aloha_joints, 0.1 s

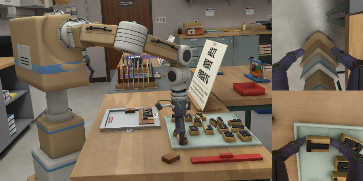R joints 99 90 -119 94 -69 -1 39, 240 -587 28, 0 0 -100, 58 81 0, 56, tips 0 -37 146, 0 35 146. L joints 115 46 -121 131 -70 3 -54, 299 298 117, 0 1 -100, 71 -70 0, 56, tips 0 37 146, 0 -36 147. Torso joints 503. Base. Camera -464 -1304 467, 57 79 -25, 80 -59 -6
[2.006, 0.811, -2.113, 2.292, -1.218, 0.056, -0.934, 0.44, 0.000, 0.037, 0.146, 0.000, -0.036, 0.147, 1.732, 1.575, -2.074, 1.638, -1.203, -0.025, 0.682, 0.44, 0.000, -0.037, 0.146, 0.000, 0.035, 0.146, 0.503, 0.000, 0.000, 0.000]

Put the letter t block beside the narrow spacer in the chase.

[2.007, 0.811, -2.113, 2.293, -1.218, 0.056, -0.934, 0.44, 0.000, 0.036, 0.146, 0.000, -0.036, 0.147, 1.732, 1.576, -2.073, 1.638, -1.203, -0.026, 0.682, 0.35, 0.000, -0.027, 0.146, 0.000, 0.031, 0.146, 0.503, 0.000, 0.000, 0.000]
